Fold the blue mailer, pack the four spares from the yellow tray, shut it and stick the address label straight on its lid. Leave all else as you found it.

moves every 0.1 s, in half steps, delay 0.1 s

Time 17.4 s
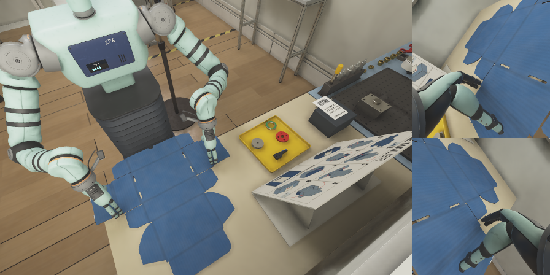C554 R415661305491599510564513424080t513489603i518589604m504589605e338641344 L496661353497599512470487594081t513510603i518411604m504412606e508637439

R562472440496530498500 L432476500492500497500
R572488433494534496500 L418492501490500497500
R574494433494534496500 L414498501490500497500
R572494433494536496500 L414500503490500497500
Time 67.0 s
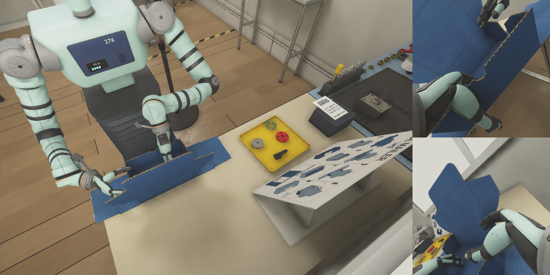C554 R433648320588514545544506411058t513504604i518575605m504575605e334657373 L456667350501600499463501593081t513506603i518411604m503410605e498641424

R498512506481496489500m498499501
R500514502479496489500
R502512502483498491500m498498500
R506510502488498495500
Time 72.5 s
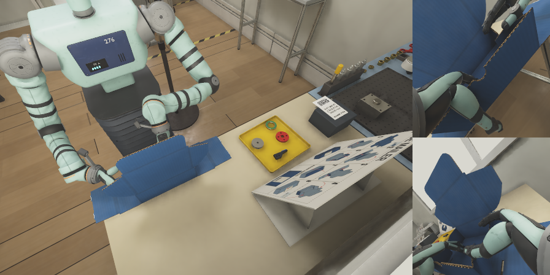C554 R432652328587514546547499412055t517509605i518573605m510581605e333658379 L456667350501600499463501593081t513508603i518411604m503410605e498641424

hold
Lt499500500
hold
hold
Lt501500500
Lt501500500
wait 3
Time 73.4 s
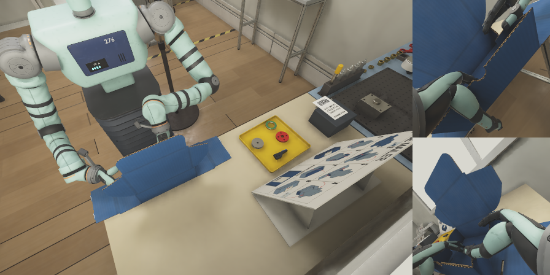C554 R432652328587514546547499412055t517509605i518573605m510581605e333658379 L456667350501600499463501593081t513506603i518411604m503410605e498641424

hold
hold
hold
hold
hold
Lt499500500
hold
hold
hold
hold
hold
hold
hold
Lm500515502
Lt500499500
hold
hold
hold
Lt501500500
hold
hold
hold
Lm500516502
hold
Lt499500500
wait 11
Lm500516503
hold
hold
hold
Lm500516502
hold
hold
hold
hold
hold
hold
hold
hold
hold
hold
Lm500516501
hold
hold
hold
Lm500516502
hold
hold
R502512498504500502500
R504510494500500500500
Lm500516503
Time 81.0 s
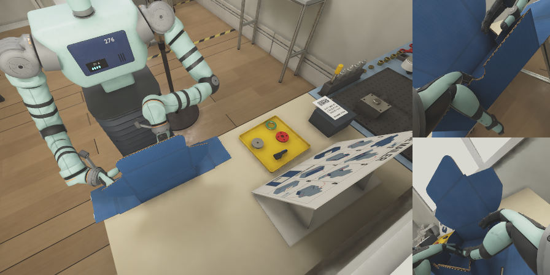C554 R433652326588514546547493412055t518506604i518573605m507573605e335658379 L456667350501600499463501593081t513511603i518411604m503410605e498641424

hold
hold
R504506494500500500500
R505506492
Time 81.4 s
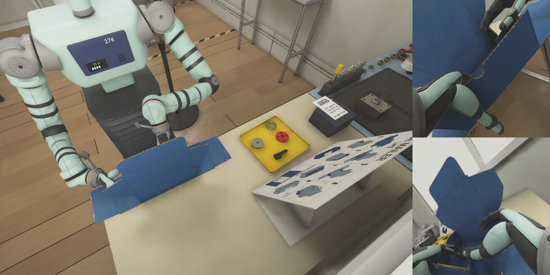C554 R434652325588514546547491412054t518505604i518573605m507573605e335658378 L456667350501600499463501593081t513511603i518411604m503410605e498641424

R505506492500500500500
hold
hold
R502508498
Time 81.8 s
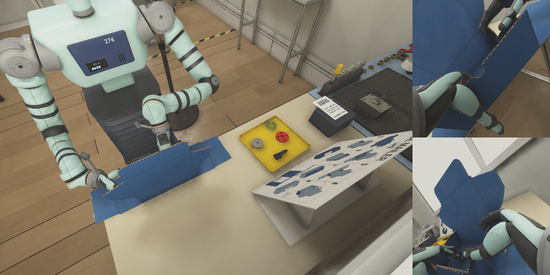C554 R434652324588514546547488413055t517505604i518573605m507573605e336658378 L456667350501600499463501593081t513511603i518411604m503410605e498641424

L500510504
R502508498500500500500 L500490504
R502510498498500498500 L500462502m500517502
L500428500m500503500e498484472
R500508500500502500500 L504410502504502502500m500489498e502476466
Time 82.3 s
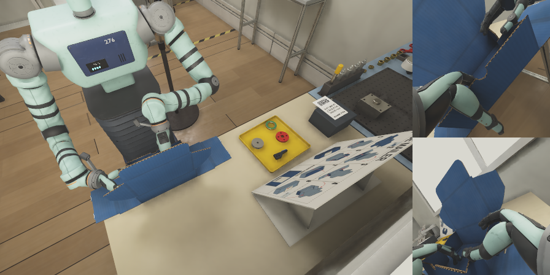C554 R434652324588514546547486413056t518504604i518573605m507573605e337659378 L456664350500600502463498593080t513511603i518411604m504424608e497641423

L524418506502508500500m500486498
L549438515500518500500m500489498
L572460524498526500500
L586480527498530500500
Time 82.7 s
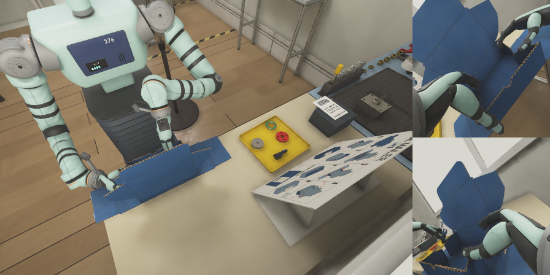C554 R434652324588514545547485413055t519505604i518573605m507573605e337659379 L461647352499600502470498595081t513511603i518411604m503412606e502635421

L592492526498530500500
L594496522500524500500e537482580
L593506514506512500500e526484557
L595514506512504499500e520482535
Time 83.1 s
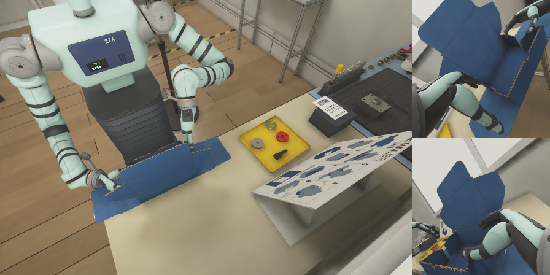C554 R434652324588514545547485413056t518505604i518573605m507574605e337659379 L481644357499600501491499600081t513511603i518411604m503411605e514629438

L592518500514498499500
L590520496512496499500
L579534485510496499500
L563550474508498500500
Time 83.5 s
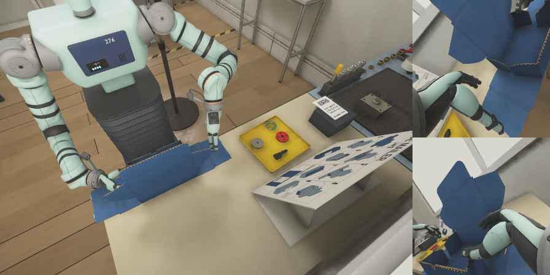C554 R434652324588514545547485413056t519505604i518573605m507574605e337659379 L502648358499599510492490599081t513511603i518411604m503411605e518625444

L538568474
L515578479
L501558492
L494530502e484522505
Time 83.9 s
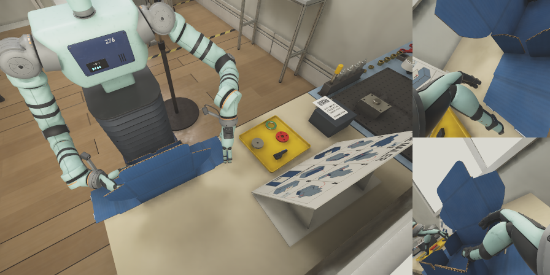C554 R434652324588514545547485413056t519505604i518573605m507574605e337659379 L512662353498599514491486599081t513511603i518411604m503410605e515630442

L489512513
L485502521
L487502523
L487500519
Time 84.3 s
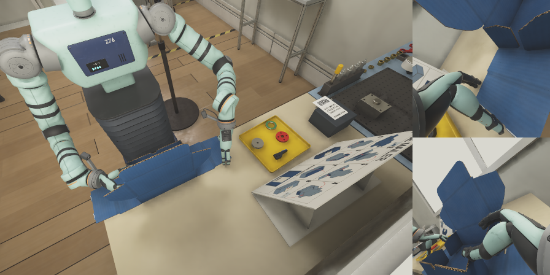C554 R434652324588514545547485413056t519505604i518573605m507574605e337659379 L510666356499599513491487599081t513511603i518411604m503409605e513633445

L487500519
L489500519i500502501m500502501
L493502512m501504501
L496500504i500502501m501505502
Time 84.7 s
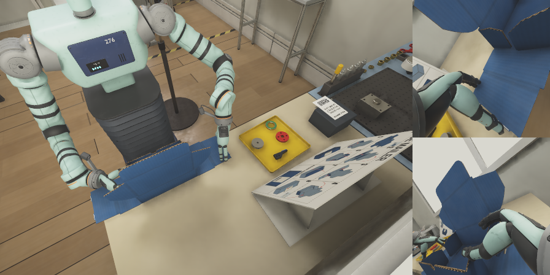C554 R434652324588514545547485413056t519505604i518573605m507574605e337659379 L508666360500599513491487599081t513511603i518410604m503407604e513633449

L500492496m501507502
L502480494502502502500
L497460516494508502500i500499500m501506501
L491452545484518505500
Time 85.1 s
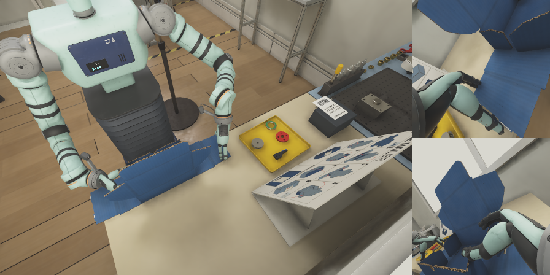C554 R434652324588514545547485413056t519505604i518573605m507574605e337659378 L508664359499599513491487599081t513511603i518412605m503410606e514632448

R502508500 L496474558473528510500m500499500e488506591
R502508500 L504502558465538512500m500497499
L507516556461542512500
L511520551459540513500e453526577
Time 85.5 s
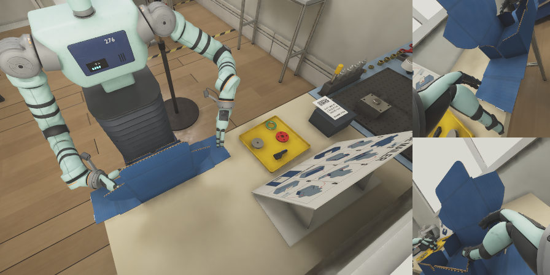C554 R434652324588514545547485413056t519505604i518573605m506574605e337659379 L507659370494600494512506599081t513511603i518412605m504412606e512632466

L513522551459540513500m500499500e449530555
L513524551459540513500e454530535
L513524551459540513500e463528516
L511522547463538510500e474522502
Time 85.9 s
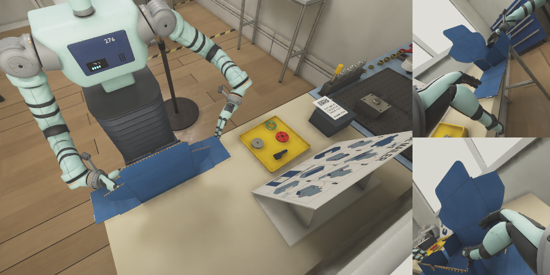C554 R434652324588514545547485413056t519505604i518573605m506574605e337658378 L510663381479592468539538584081t513511603i518412605m504410605e502638479

L506512528476524505500
L500502508492508502500
hold
hold
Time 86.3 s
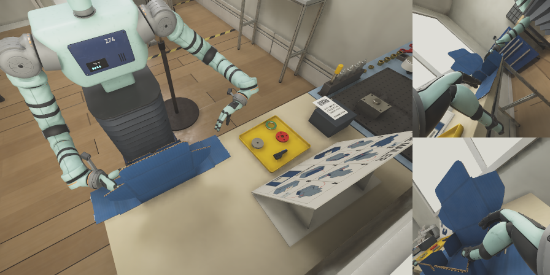C554 R434652324588514545547485413056t519504604i518573605m506574605e337658378 L511666387468584456550555567081t513511603i518412605m504410605e498641479

hold
hold
L500500500
L500500498
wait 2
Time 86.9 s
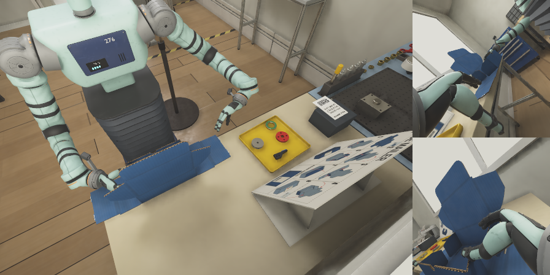C554 R434652324588514545547485413056t519505604i518573605m506574605e337658378 L511666387467584456550555567081t513511603i518412605m504410605e499641479

hold
L503518512498496502500
L505538524496494502500
L506546526496494502500
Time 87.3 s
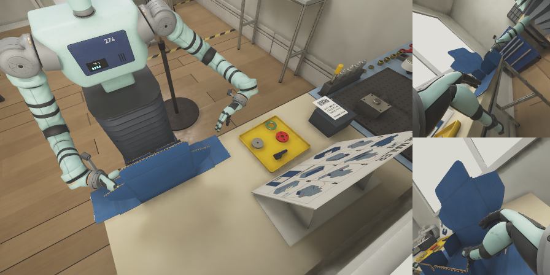C554 R434652324588514545547485413056t519504604i518573605m506574605e337658379 L512670389467583455548556568081t513511603i518412605m504410605e497641479

L503546520498494502500
L492546504
L479542489500498500500
L462528476
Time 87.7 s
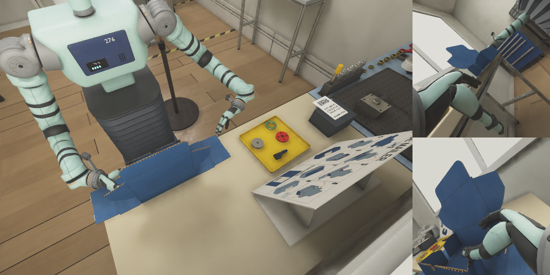C554 R434652324588514545547485413056t519505604i518573605m506574605e337658378 L511680391468582452545558568081t513511603i518412605m504410605e492645480

L452510469
L471476478
L495444488500500498500
L505432490500508494500
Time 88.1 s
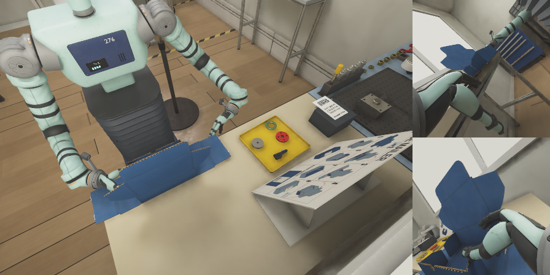C554 R434652324588514545547485413056t519505604i518573605m506574605e337658378 L504679386468582452545557568081t513511603i518412605m504411605e488648478

L505432486501516490500
L506428474505520484500
L503422458507524478500
L497418446510524473500m499498499
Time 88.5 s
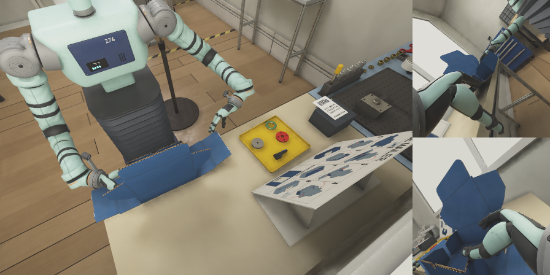C554 R435652324588514545547485413055t519506604i518573605m506574605e337659379 L506664382472586458559550563081t513511603i518412605m504412606e498642477

L488418441512524469500
L478422437510524467500m499496499
L470428436508520467500
L460436436506516468500e535462418
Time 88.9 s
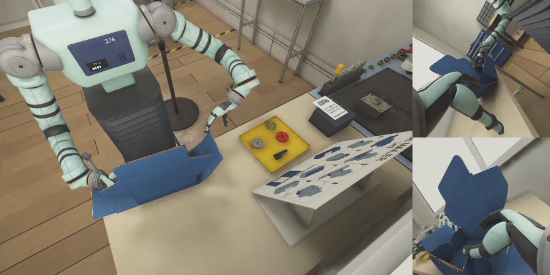C554 R435652324588514545547486413054t520507604i518573605m506575605e337659379 L503648369487594470579528554081t513511603i518412605m503412605e514630463

L450446441504512468500m500497500
L441456452504508470500
L440466466504502472500m500497500
L461480480503500484500
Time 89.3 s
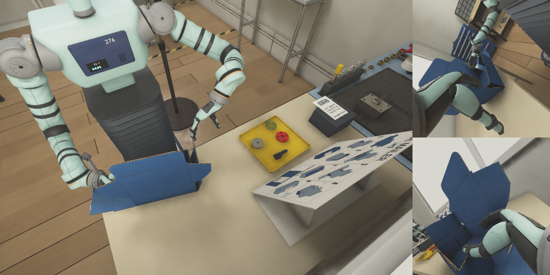C554 R435652323588514545546486413052t520509604i518573605m505575605e337659379 L493637357509596475588505548081t513511603i518412605m504410605e520621446

Lm499497499
Lm499497499
hold
hold
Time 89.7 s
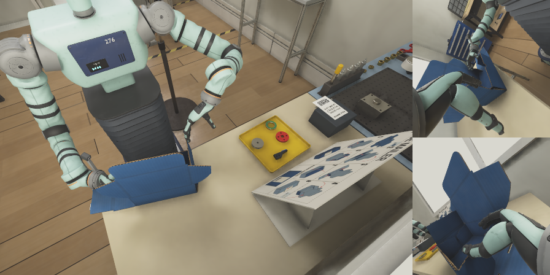C554 R435652323588514544546486412053t520509604i518573605m505576605e337659379 L490636356513596476588500548081t513511603i518412605m504410605e521619441

R498508502 Lm498498499
R500510502 L498498498500502500500
R500512502 L504502494499514508500
R500514502 L509506487497526514500
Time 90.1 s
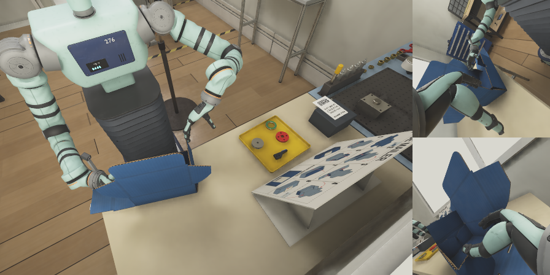C554 R434653324588514544546486413052t521509604i518573605m506576605e337659379 L490636356511596475589501546081t513511603i518412605m503410605e521619441

L513510485497532518500
L513510483499532518500m499499500
L509510483499532518500
L507508482501534518500
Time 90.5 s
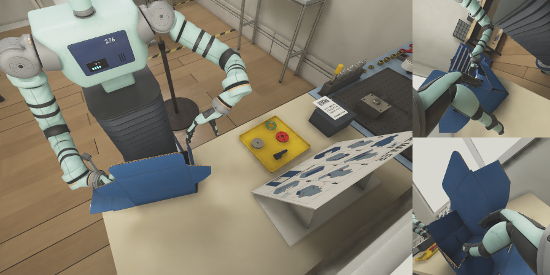C554 R435653323588514544546486413052t522510604i518573605m507576605e337659379 L492638353491596473596515523081t513511603i518412605m502409605e519620437

L507506482501532516500
L505506484501528514500m501500500
L503504490502506508500
L500502496502480502500
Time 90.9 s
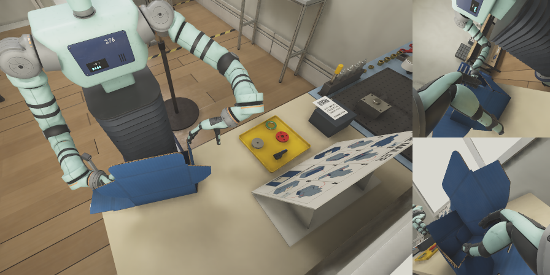C554 R435653323588514544546485413052t522510604i518573605m507576605e337659379 L493640349474594477596527502081t513511603i518412605m503410605e517619427

L498498498500472498500
L498498496498476496500
L498498492498478494500e495518514
L498498492500480494500
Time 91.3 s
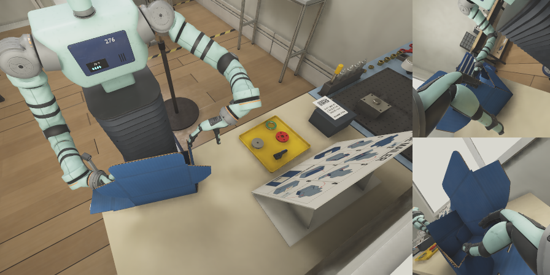C554 R435653324588514544546485413051t522510604i518573605m507576605e337659379 L493641348480594473595526519081t513511603i518412605m503410605e517621431

L498498496500488496500
hold
hold
L501494490500502494500m500501500
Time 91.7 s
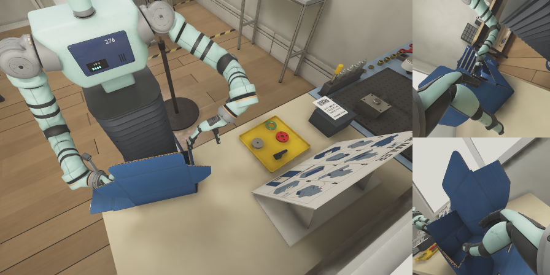C554 R435653324588514544546485413051t522510604i518573605m507576605e337659379 L493641347484594471594524526081t513511603i518412605m503410605e517623432

L503490480501504488500i500497499
L504490476501504484500i500498499
L506490476499504482500m500499500
L504488476501504484500
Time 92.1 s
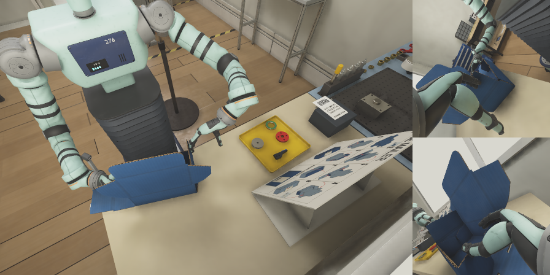C554 R435653323588514544546485413051t522510604i518573605m507576605e337659379 L495639343492596472596515524081t513511603i518411604m503411605e517620428

L505486478501502484500
L505486478501502484500
L503486480501502486500i500501500
L501490488m500499500
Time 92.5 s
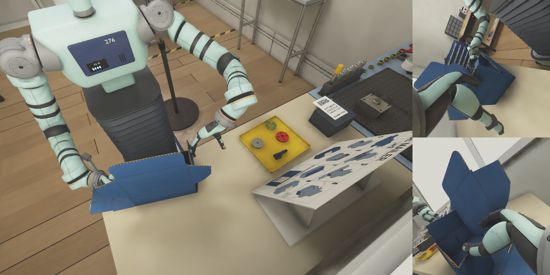C554 R435653323588514544546485413051t522510604i518573605m507576605e337659379 L497637338503596473598503522081t513511603i518410604m503411605e517616422

L500496496500500496500
hold
hold
L481494489496500500500t500495501i500511501m500505500
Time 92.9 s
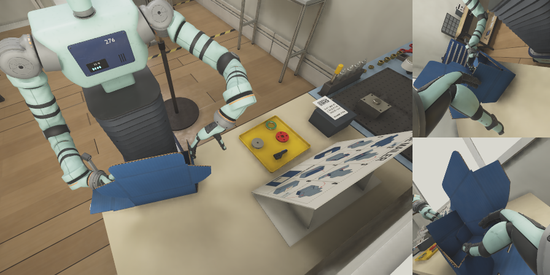C554 R435653323588514544546485413051t522510604i518573605m507576605e337659379 L497636337506596473598500521081t513511603i518411604m503410605e517614420

L463492480494502498500t500489501i500516501m500511500
L455498483t500488501i500515501m500511500
L453508487498500500500t499487500i500507500m500511499
L455518491t499496501i500504501m500501500
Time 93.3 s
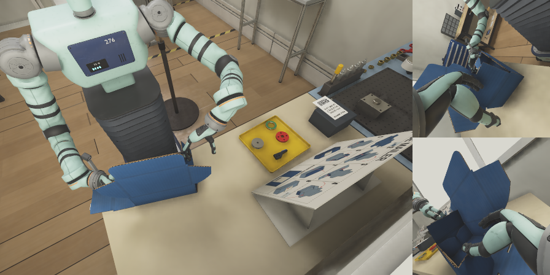C554 R435653323588514544546485413051t522510604i518573605m507576605e337659379 L489636334506595470598500520062t513500605i518427605m504423605e515615417

L459526493t500486500i500511500m500504500
L463532492t502474497i499518498m500508499
L467536492t502467493i499521496m500511499
L476540496t500507500i500492501m500500501
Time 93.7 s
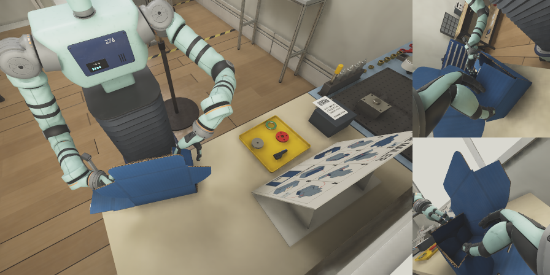C554 R435653323588514544546485413051t522510604i518573605m507576605e337659379 L481642332506595470598501521030t513480604i517441604m503432604e512620416

L484544497i501485502m500495502
R500512502 L494544498i501483502m500493502
L500544500i501488500m500498500
L506540502i501492500
